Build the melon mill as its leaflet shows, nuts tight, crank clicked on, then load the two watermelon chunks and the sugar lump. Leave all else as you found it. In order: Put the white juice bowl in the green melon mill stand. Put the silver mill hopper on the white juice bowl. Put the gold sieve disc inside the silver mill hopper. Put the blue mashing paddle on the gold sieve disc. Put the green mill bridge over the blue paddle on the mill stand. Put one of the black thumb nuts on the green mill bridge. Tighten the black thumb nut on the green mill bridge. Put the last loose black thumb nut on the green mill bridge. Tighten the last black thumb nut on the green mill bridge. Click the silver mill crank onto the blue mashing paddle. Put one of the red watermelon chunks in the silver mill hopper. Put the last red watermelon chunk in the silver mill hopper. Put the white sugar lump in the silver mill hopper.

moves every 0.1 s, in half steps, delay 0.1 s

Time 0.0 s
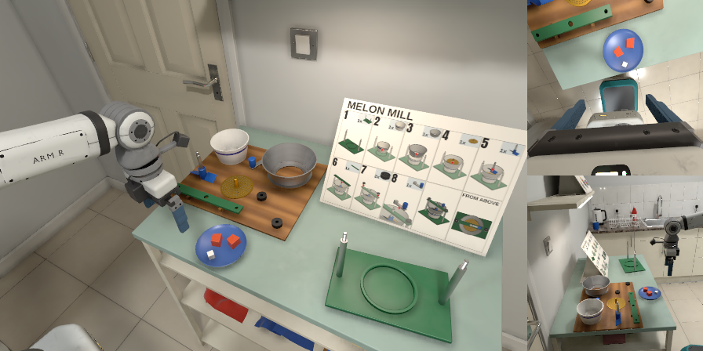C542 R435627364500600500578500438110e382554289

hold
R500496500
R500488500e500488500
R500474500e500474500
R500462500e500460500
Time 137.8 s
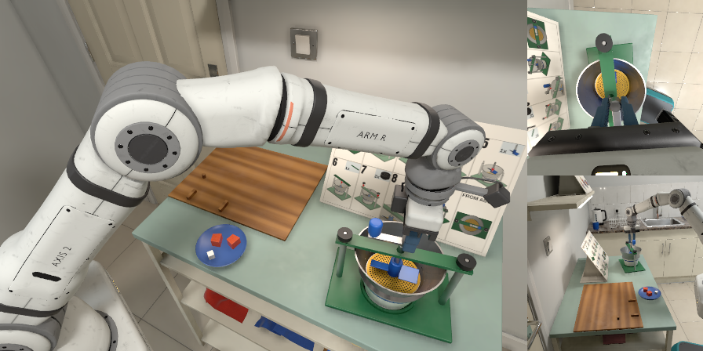C542 R555625340501600500465500406021e467541320

R498504508
R499508506502502501500
R500510504
R500510504
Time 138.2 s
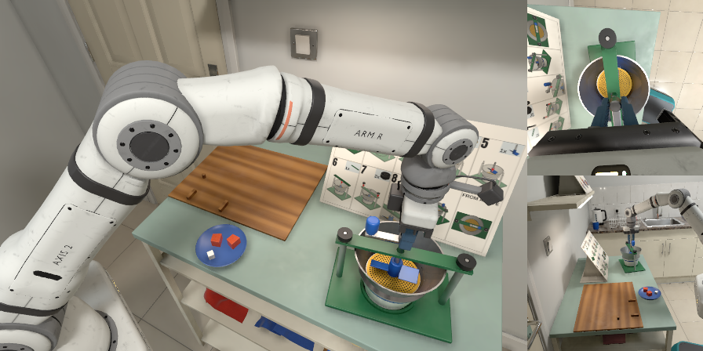C542 R554627342500600500465500407021e468541321

R499510502
R500512500
R498512499
R500512500
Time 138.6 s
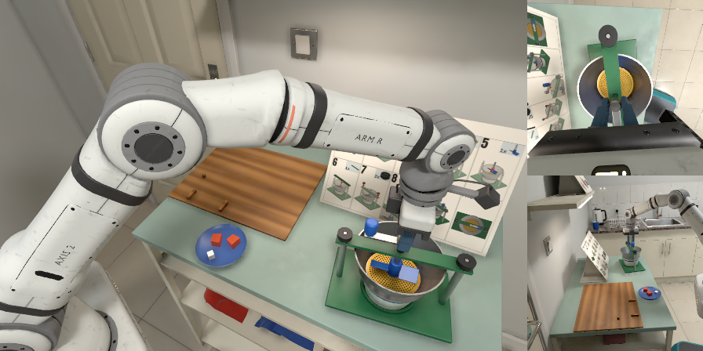C542 R554629342500600500464501407021e468542321

R500510500
R499512502
R502500501
R500500500
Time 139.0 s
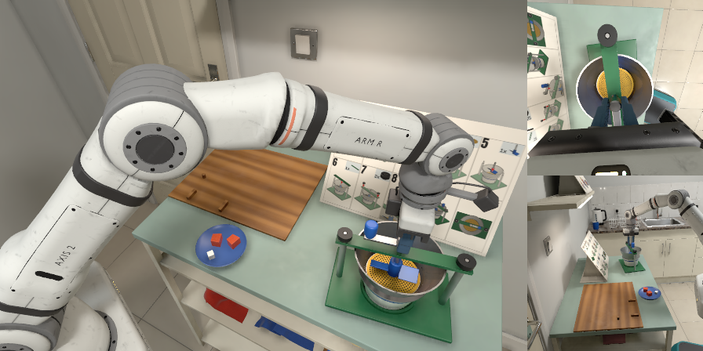C542 R554630342500600500464500407021e468542321

hold
hold
hold
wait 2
R499496502
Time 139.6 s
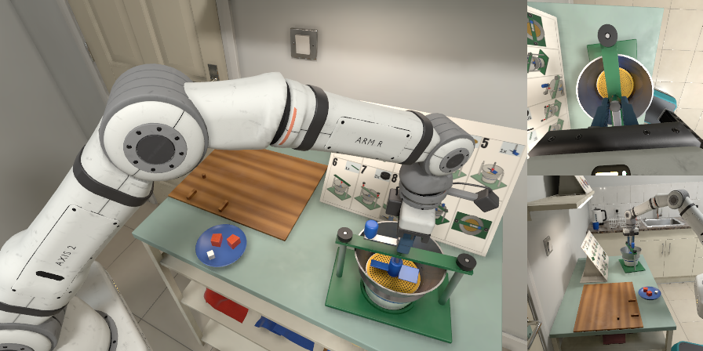C542 R554630342500600501464501407021e468542321

R500492500
R502490501
R500494500
hold
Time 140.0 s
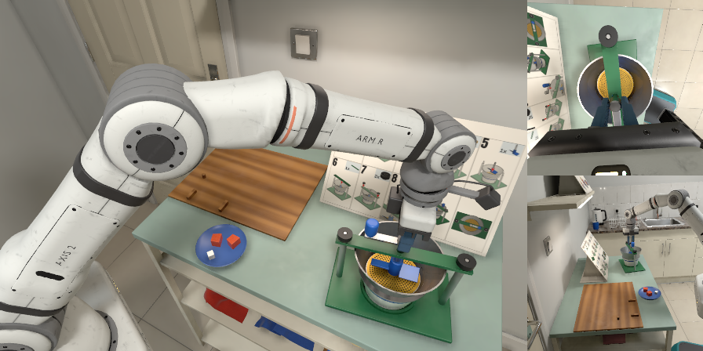C542 R555629342500600500464500407021e468542321

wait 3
R500502500
R500506500501500498515
hold
hold
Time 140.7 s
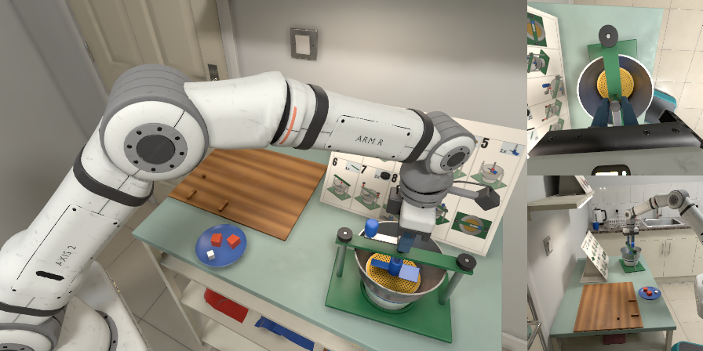C542 R555630342501600501464501407026e468542321

hold
R500496500
R498478499
R496454500
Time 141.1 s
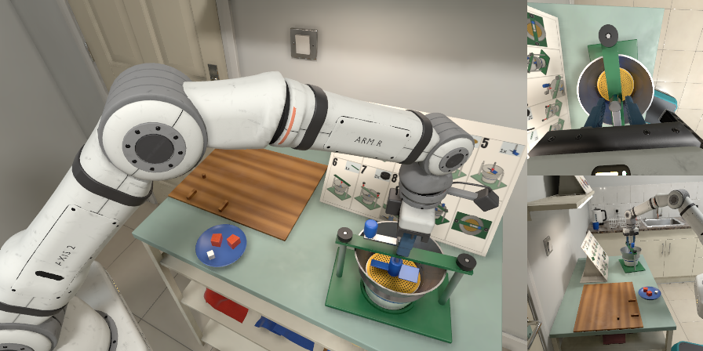C542 R554629342501600501464501407036e468541321

R477432507
R453424516498500499510
R422438528498504496500
R402460538497508493500
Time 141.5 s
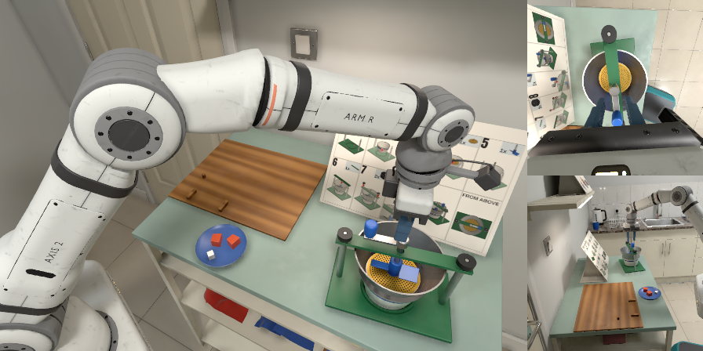C542 R548616344502600500464501407038e457533321

R389488547496510491500
R387508551495512490500
R387526551493514489500
R392534551493514489500
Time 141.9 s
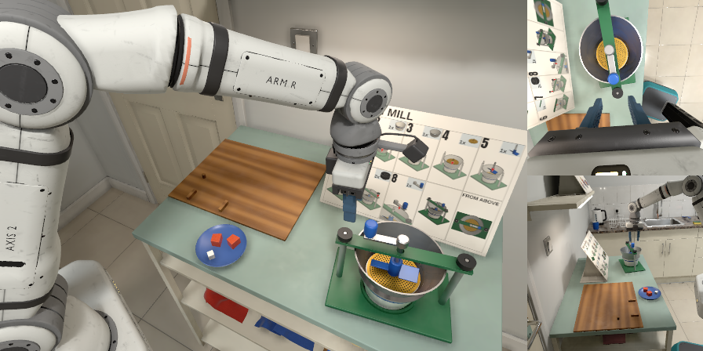C542 R525614354509600497457501410046e438521322

R394540550494514487500
R395544549494516487500
R395550546491516488500
R396554547491514488500
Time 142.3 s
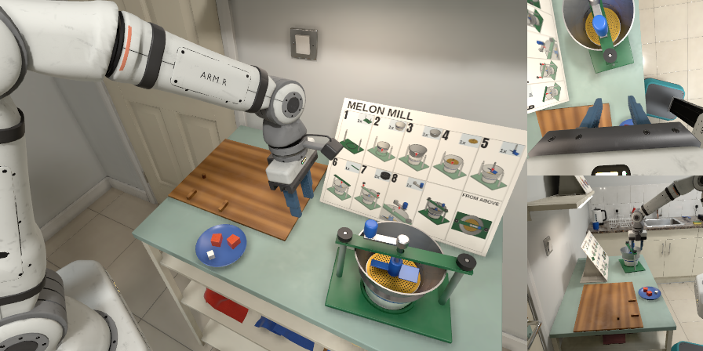C542 R503623363518598490447501415046e426517325

R397558545493514489500
R399560544493514489500
R401564543492514490500
R404566542493514493500
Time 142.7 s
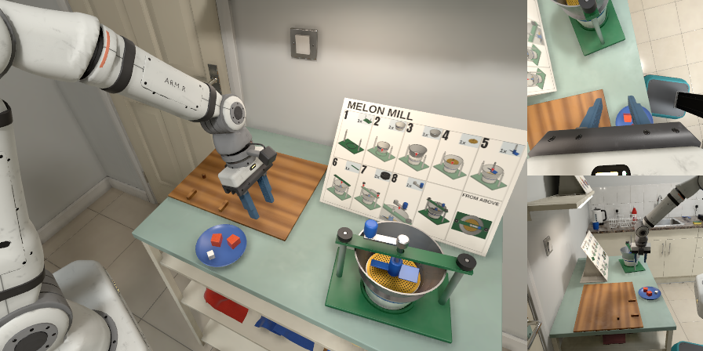C542 R482635372526595481439501420046e421518332

R409570538494510494500
R416570533496508495500
R440562522
R467548512
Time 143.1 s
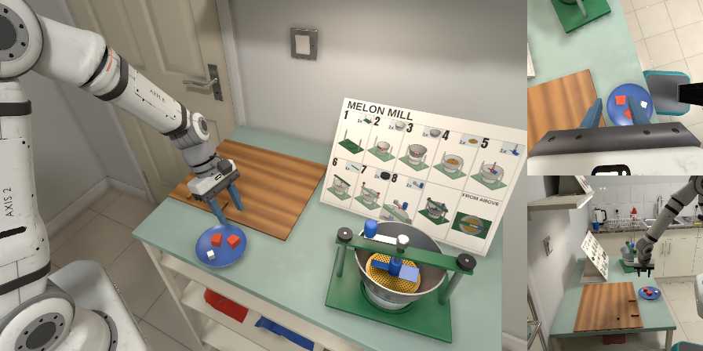C542 R464649380529593475434500425046e420522345

R487528502
R496510500
hold
hold
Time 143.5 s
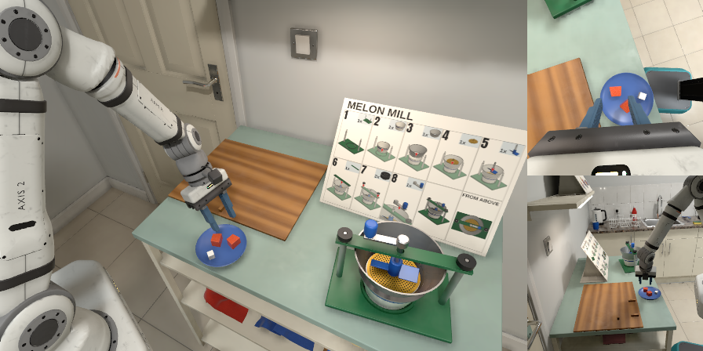C542 R461654380528593475434500425046e420524348

hold
hold
R507516492500502500500
R514534485500504500500
R518548483
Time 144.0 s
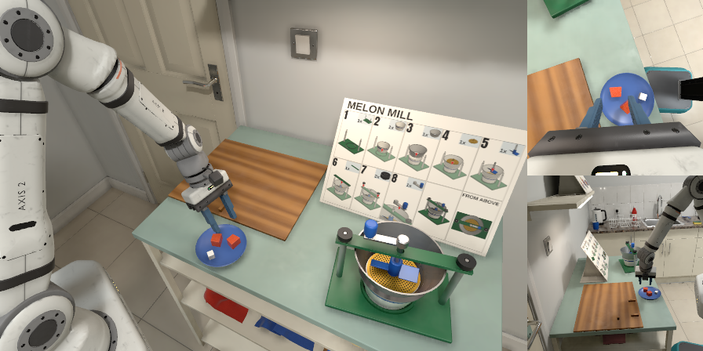C542 R462658379528593475433500426046e422525349

R516550486
R513548487
R512542488500500500497
R507524492
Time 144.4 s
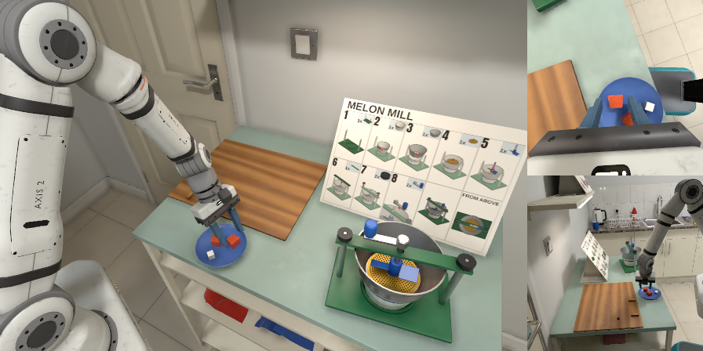C542 R465668376527593475432500426043e428530355

R502508497500500500497
hold
R500500500500500500497
R500500500
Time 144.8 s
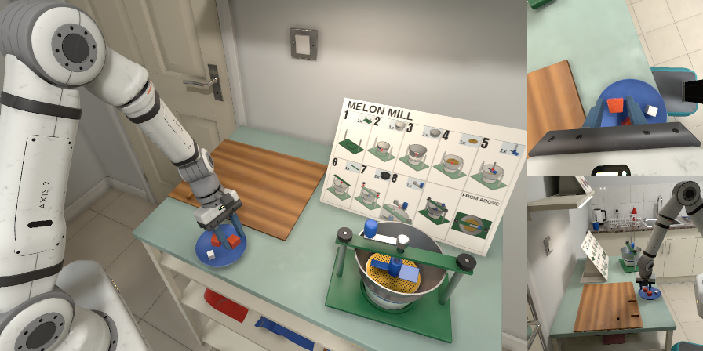C542 R466669376527593475432500426037e429531355

R500500500500500500497
hold
R500498500500500500497
hold
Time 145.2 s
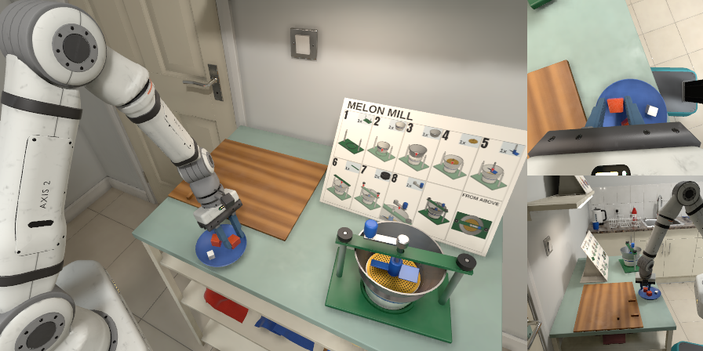C542 R466669376527593475432500426031e429531355

R498500499500500500497
hold
R500498500500500500497
R503480499
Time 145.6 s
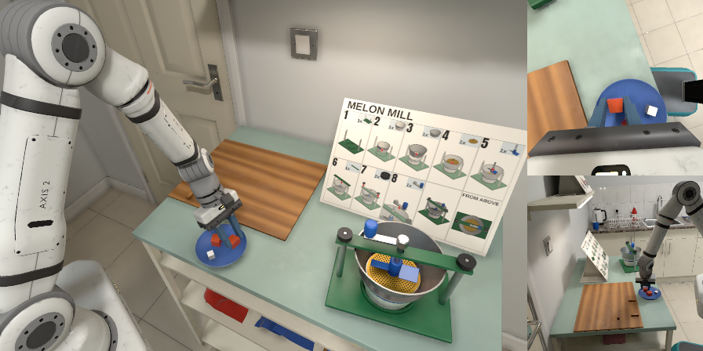C542 R466669376527593475432500426028e428531355

R508460498500504500500
R529442494501512498500
R554432488500520500500
R575428485500528500500
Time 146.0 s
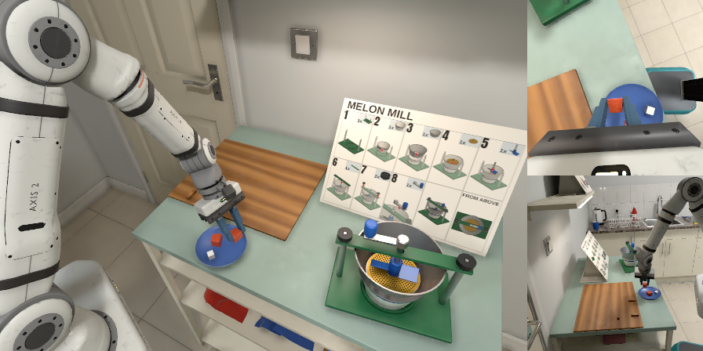C542 R471658375526593473427500432028e427526348

R588430483500534500500
R594434480500540500500
R599436480498542499500
R600440479498544499500
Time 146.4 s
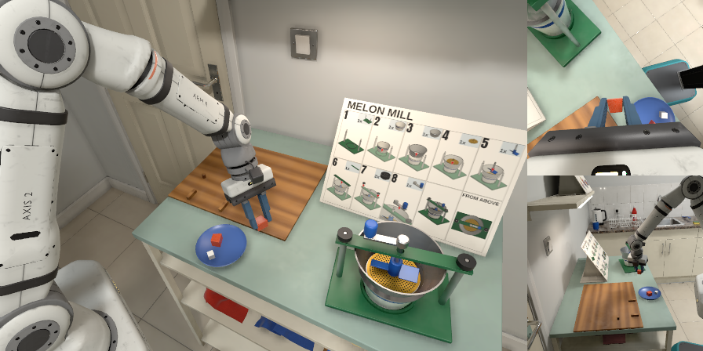C542 R490644371517593467411500454028e434525342

R600444481498546499500
R604450479500548500500
R604454479500548500500
R605458477499546497500
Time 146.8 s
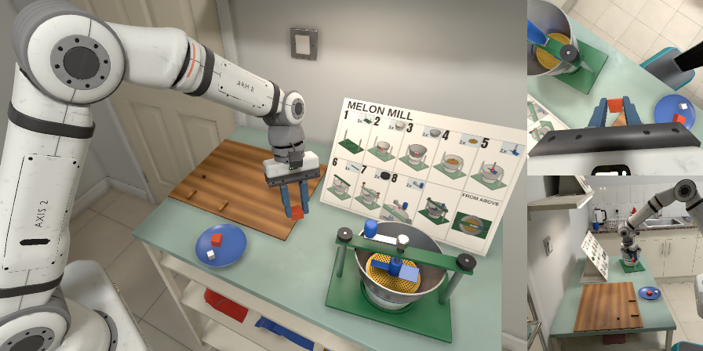C542 R512633368504593463401499486028e445531340

R607462478499544497500
R610468478500542500500
R611474476500540500500
R612486474498536499500
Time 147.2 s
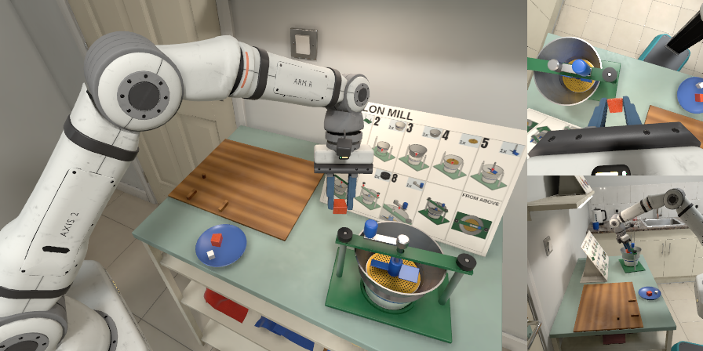C542 R534626363493593464401499517028e461543340

R611498472498532499500
R601522468500522500500
R586542466501512498500
R554546472
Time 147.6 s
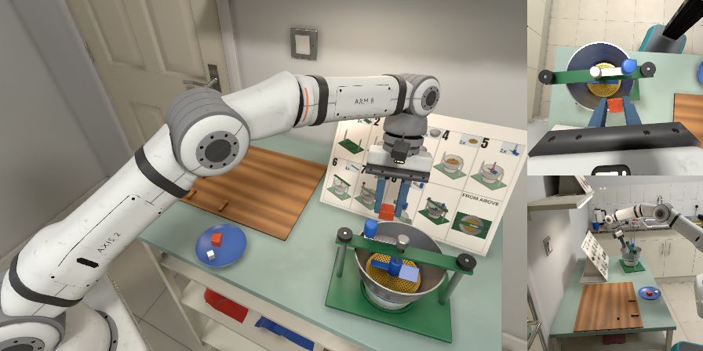C542 R555629357487593465406499534028e478563340

R527540479
R508522491
R502510497
hold
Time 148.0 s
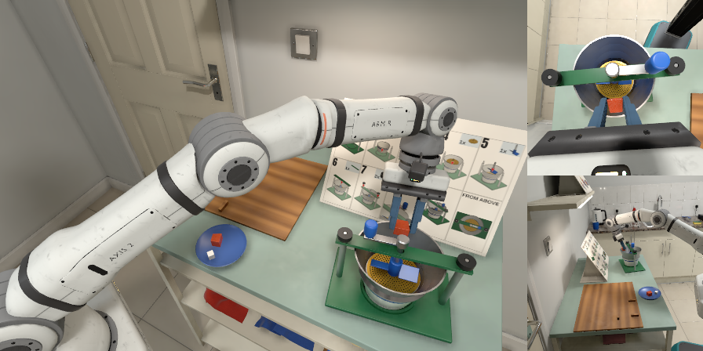C542 R559635354487593465406500534028e481568339

hold
R499514497
R500530493
R497544486
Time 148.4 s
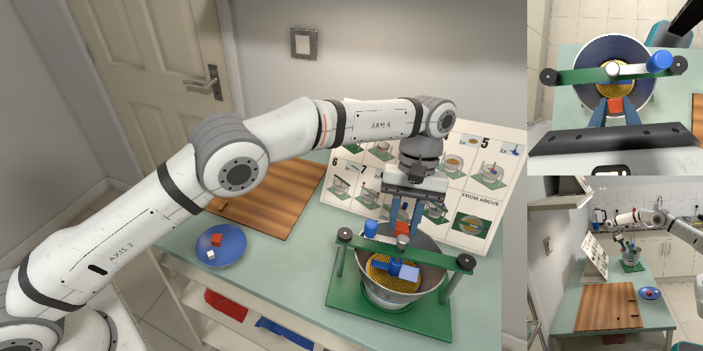C542 R559638354488593465406500534028e481568339

R494546482
R492546483
R495542485
R496532488
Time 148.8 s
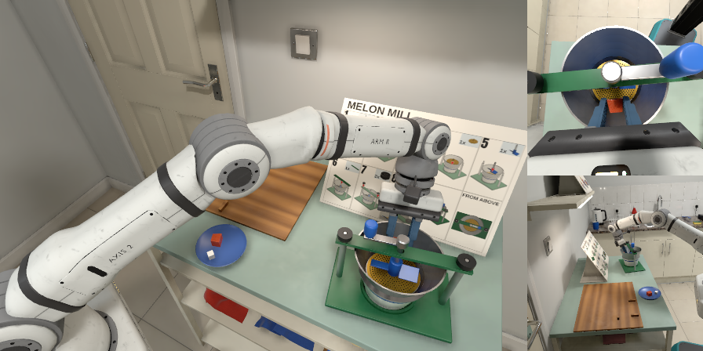C542 R558647350487593465406500534028e482568337

R498520492
R498508496
hold
hold
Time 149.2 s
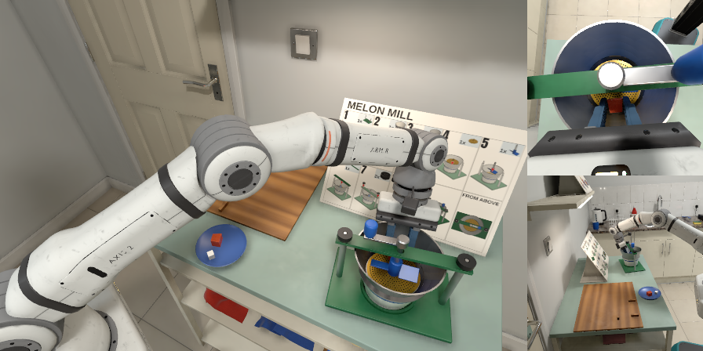C542 R557650349488593465406500534028e482568337

hold
R500500500500500500508
R501496503
R502478508
R504456516
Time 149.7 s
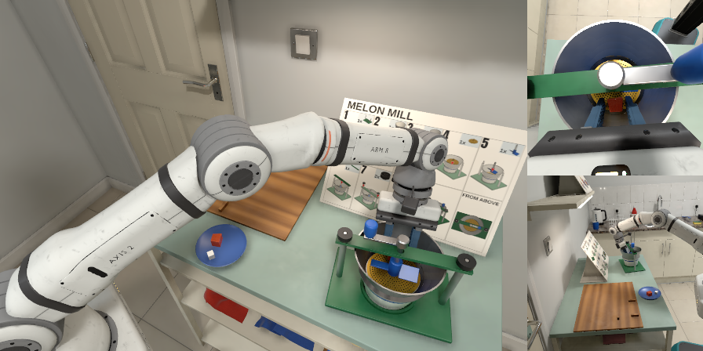C542 R557649350487593465406500534036e482568337

R507436523
R505430526
R491428530
R467432531500500500504
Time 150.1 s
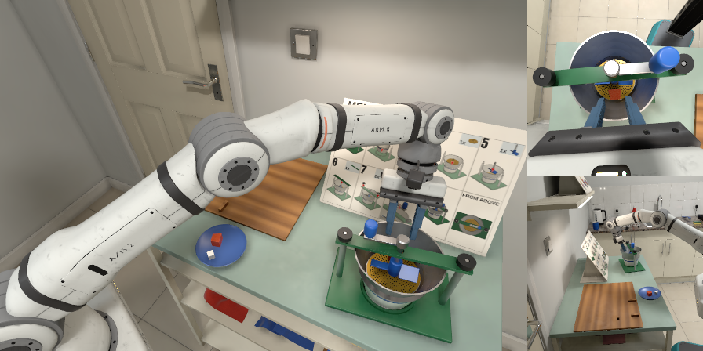C542 R558635355488593465406500534036e480567339

R432442536503498499500
R400456537507496497500
R381478533509494496500
R376498530514492497500
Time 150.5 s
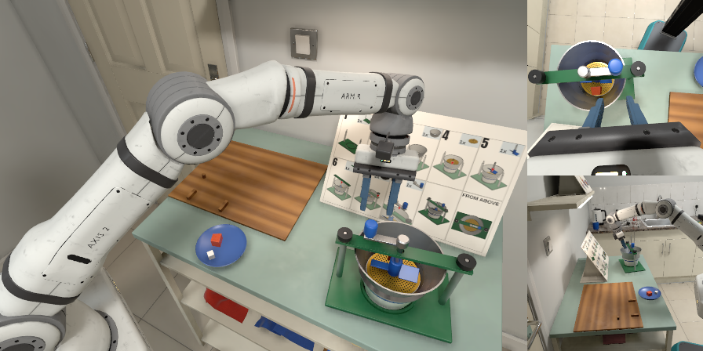C542 R540626363490594468405501531040e466546339

R377516526515492498500
R378524524515492498500
R378530524516490496500
R378534524516490496500
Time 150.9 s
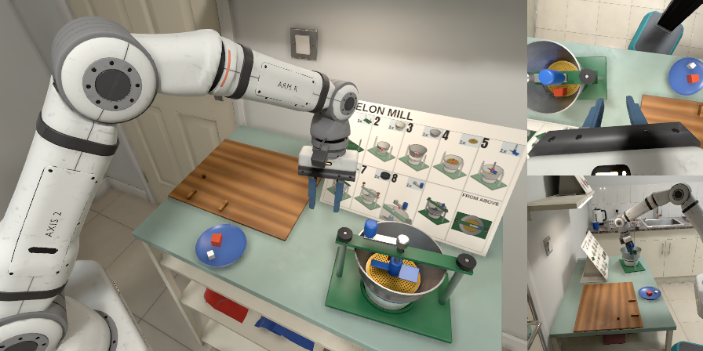C542 R514631368495598478403500525040e448530336

R379536522516490496500
R380538523517490499500
R380540523517490499500
R379540525517490499500
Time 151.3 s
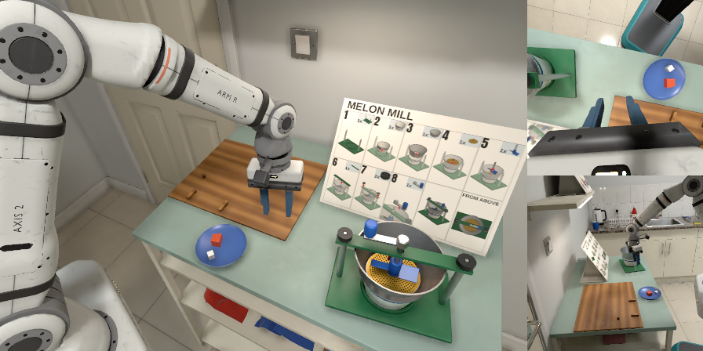C542 R489639372499599490402501518040e433522333

R379542525515490498500
R383544523513492498500
R387548520509496501500
R397550519506496501500
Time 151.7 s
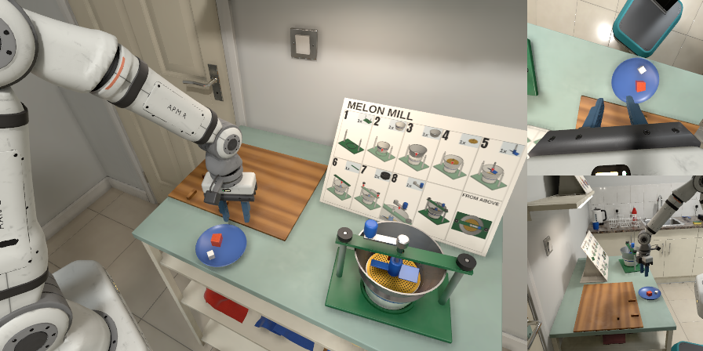C542 R465648376501600499401501513040e423519332

R423548514
R455540508
R482524503
R495508501
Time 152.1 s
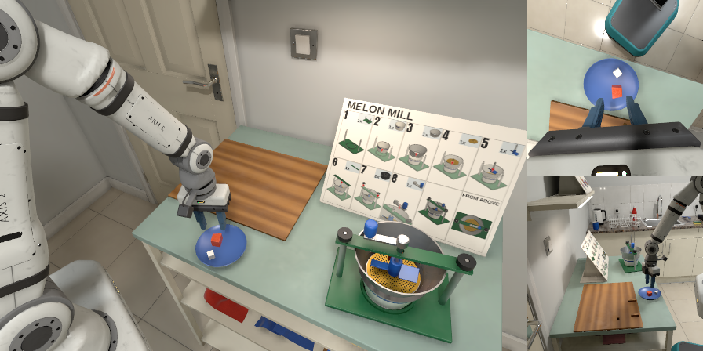C542 R453656378500600500401500511040e422520337

hold
hold
R499518502
R497538501500502500500
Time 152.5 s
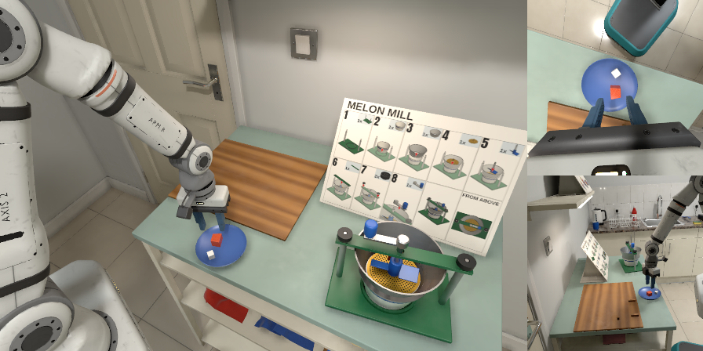C542 R453657378500600500401500511040e423520338

R497552501
R500552500
R500548500
R500542500500500500497
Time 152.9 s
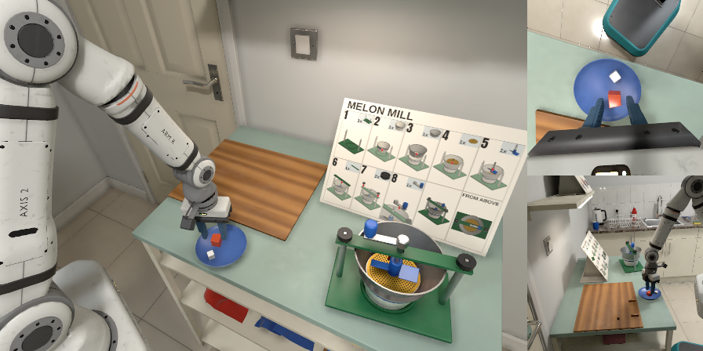C542 R453668378500600500401500512040e429525346

R500526500
hold
R500498500502500501497
R500498500
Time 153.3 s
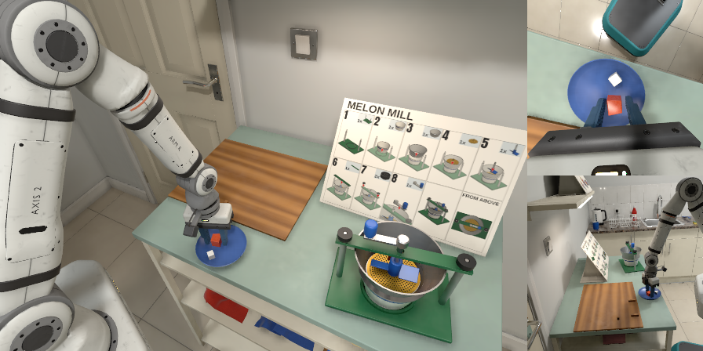C542 R453671378500600500401500512034e431527348

R500500500500500500497
hold
R500500500500500500497
hold
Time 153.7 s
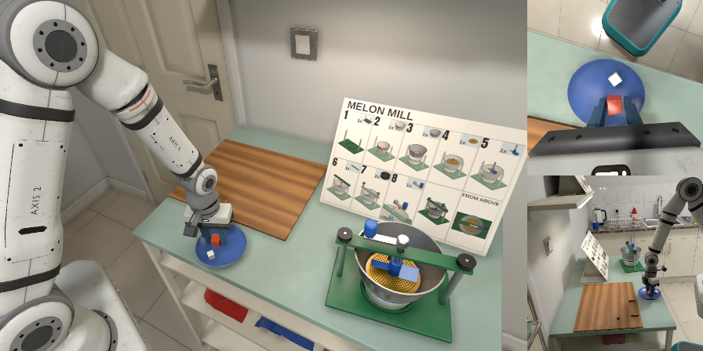C542 R453671378500600500401500512028e431527348

R500500500500500500497
hold
R500498500500500500497
hold
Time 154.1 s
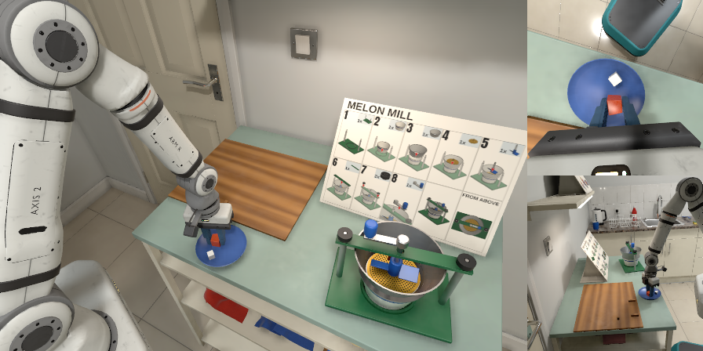C542 R453671378500600500401500512023e431527348

R500500500500500500497
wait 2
R501496498
R501476498
R508452495
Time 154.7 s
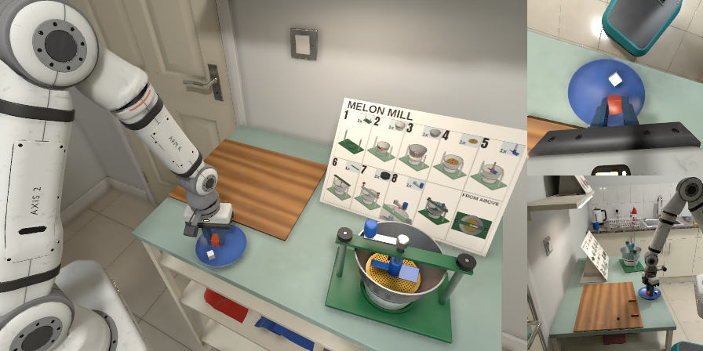C542 R453670378500600500401500512022e430526347

R529430483501500498500
R553420467501502498500
R575422454503504499500
R586428447503506499500
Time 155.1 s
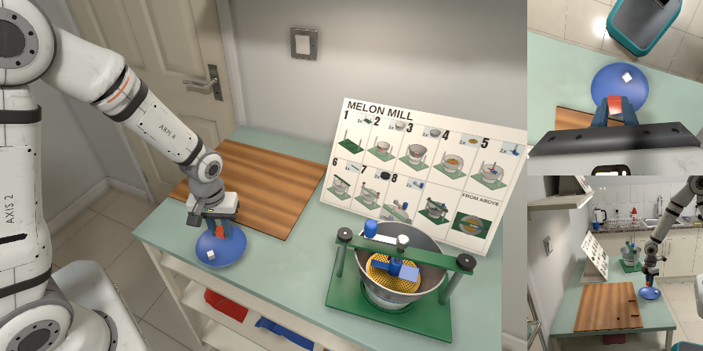C542 R463654373500600501401500514022e426519333

R594436442504506500500
R596442439504506500500
R600446437504508498500
R600450437504508498500
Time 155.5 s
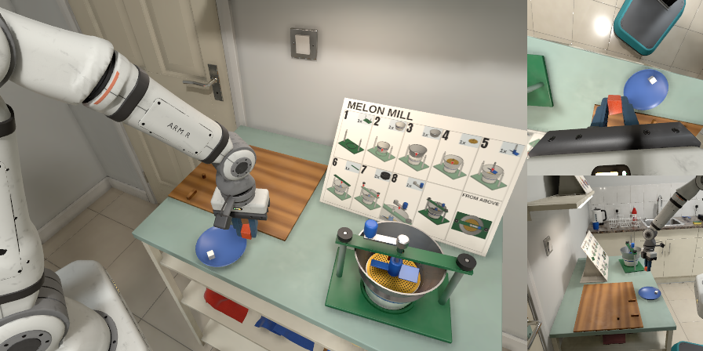C542 R482642361500600505402499518022e427517322

R601456435507508497500
R603460434507510497500
R605462435505510499500
R604464437504508498500
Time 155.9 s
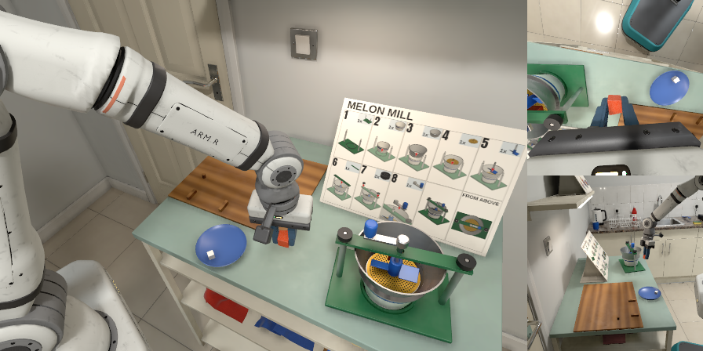C542 R504633347502599510403499525022e433518317

R607470439505508496500
R611476441505508496500
R617486450504508498500
R619498458504508498500
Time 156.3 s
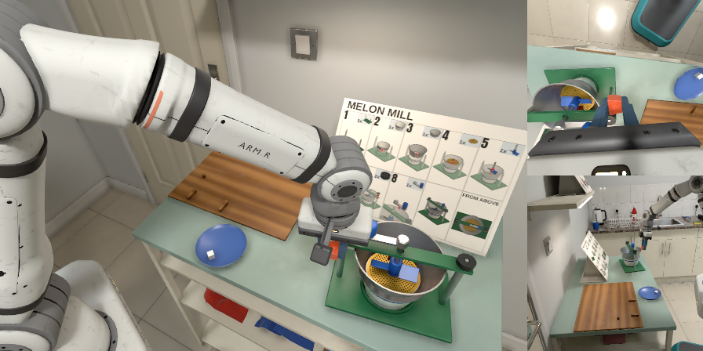C542 R527628336504599514405500530022e445523313

R615514472504506498500
R606526483504506498500
R579536494
R548538499501502498500
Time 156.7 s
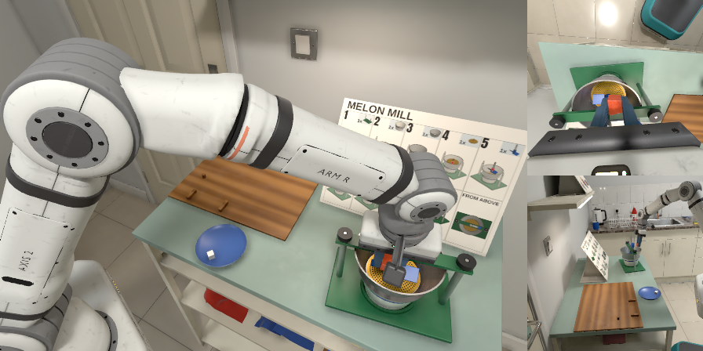C542 R548632332505599516406499534022e461534312

R518524501
hold
hold
hold
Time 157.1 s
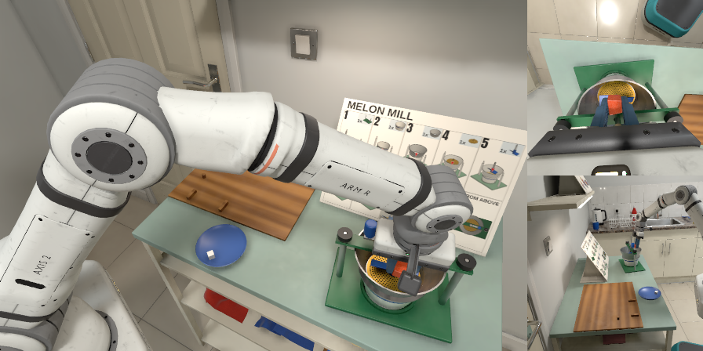C542 R550635332506599516406500534022e464537312

R501516503
R501532503
R501546505
R502550508
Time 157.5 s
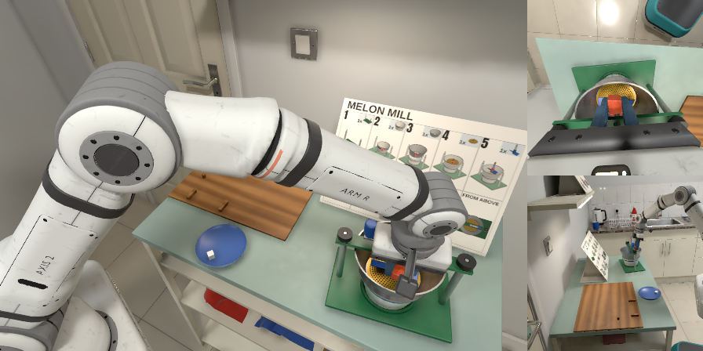C542 R551641332506599516406500534022e466539312

R502550508
R502546508
R501534505
R500522504
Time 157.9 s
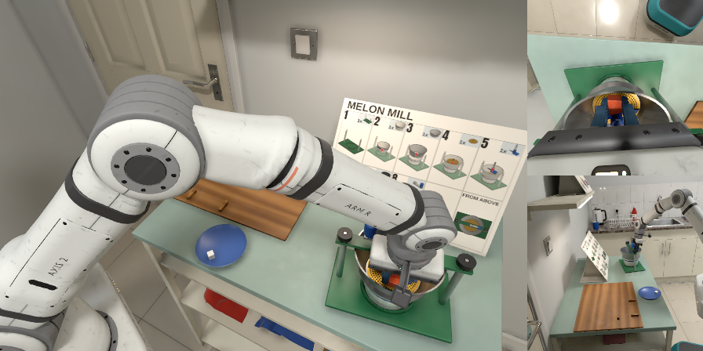C542 R551650334506599516406500534022e470543314

hold
R500502500
hold
hold
R500500500500500500508
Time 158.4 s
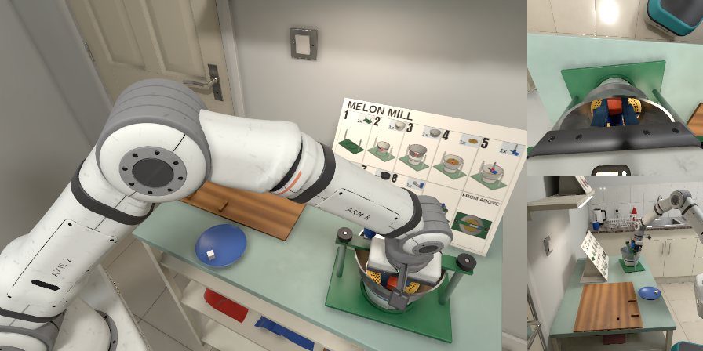C542 R551652334506599516406500534022e470543314

R500496500
R499476497
R497452493
R495432490
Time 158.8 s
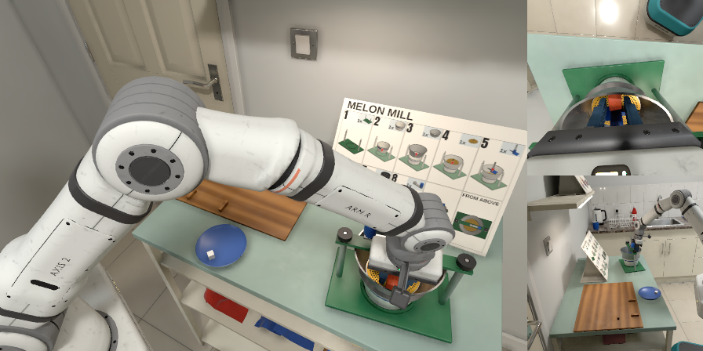C542 R551647334506599516406500534030e468541313

R491424488500498500500
R473420491500484500500
R449420495500468500500
R418426504502454501500
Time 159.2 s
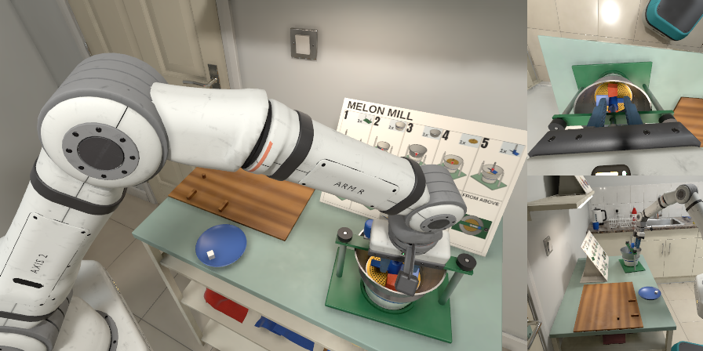C542 R546631332504598517403500523030e460533311

R397438515502442501500
R386458529502436501500
R387478539502432501500
R395494546502432501500
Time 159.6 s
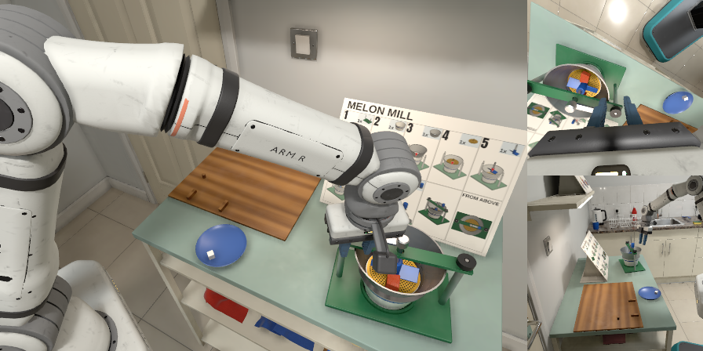C542 R524622337497598518402501480030e443522312

R401504552501432503500
R406512555501432503500
R409518553502432504500
R412522549502432504500
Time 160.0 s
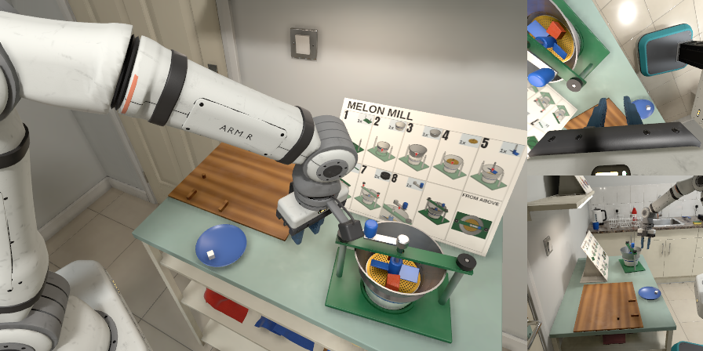C542 R504623347488598515423500437030e434519315

R411524546501432503500
R411528546501432503500
R412534545501432503500
R412540545501432503500
